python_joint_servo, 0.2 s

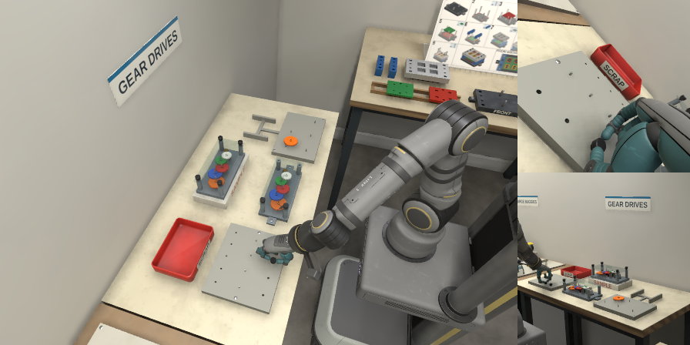R joints 31 6 75 126 -60 36 87, 405 220 22, 4 0 -100, 100 1 4, 7, tips 16 26 90, 14 54 92, 5 38 52. Torso joints 386. Base. Camera 317 586 791, 21 -62 -75, -95 -31 -1
arm.servo_j([0.549, 0.111, 1.311, 2.193, -1.049, 0.634, 1.515])
arm.gripper.move(0.007)
arm.move_thumb(0.016, 0.026, 0.090)
arm.move_index(0.014, 0.054, 0.092)
arm.move_middle(0.005, 0.038, 0.052)
torso.move(0.386)
base.move(0.000, 0.000, 0.000)

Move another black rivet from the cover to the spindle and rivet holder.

arm.servo_j([0.641, -0.056, 1.338, 2.181, -0.758, 0.552, 1.277])
arm.gripper.move(0.014)
arm.move_thumb(0.015, 0.021, 0.090)
arm.move_index(0.014, 0.059, 0.091)
arm.move_middle(0.005, 0.036, 0.058)
